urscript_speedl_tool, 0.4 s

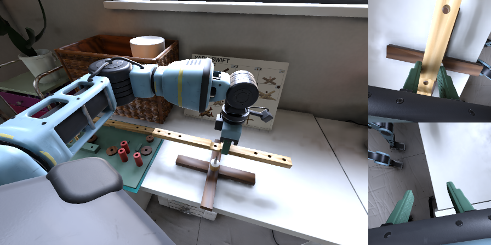R 417 327 93, -34 93 10, 28 0 96, 62. L 135 391 326, 0 100 0, -30 0 -95, 30. Base. Head 39 41. Camera 507, 0 66 75, 100 0 0

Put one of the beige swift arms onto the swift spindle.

speedl(in_tool([0.000, 0.000, 0.000, 0.00, 0.00, 0.00]), a=5) # right
rq_move(111) # right
speedl(in_tool([0.023, -0.007, 0.002, -0.01, 0.00, 0.00]), a=5) # left
rq_move(255) # left
set_base([0.000, 0.000, 0.000])
set_head([0.00, 0.00])
